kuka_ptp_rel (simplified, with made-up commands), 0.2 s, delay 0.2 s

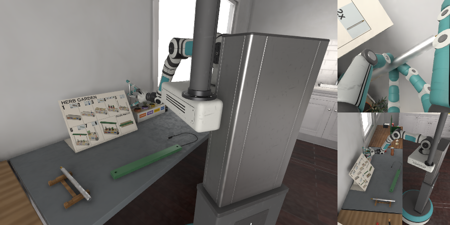R joints -5 82 68 -45 -67 111, 830 234 228, 70 72 0, 72 -70 0, 11, tips 0 -14 146, 100 -33 140, 8 11 146, -7 11 145, -90 -29 145. Torso joints 877. Base. Camera -424 415 547, 87 -35 -35, -36 -93 4

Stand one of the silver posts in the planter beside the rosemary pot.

PTP_REL {A1 -0.03, A2 0.84, A3 -0.88, A4 0.03, A5 0.03, A6 0.01}
GRIP(14.1)
SET_middle({middle_x 1.1, middle_y 0.0, middle_z 1.0})
SET_ring({ring_x -1.1, ring_y 0.0, ring_z 0.1})
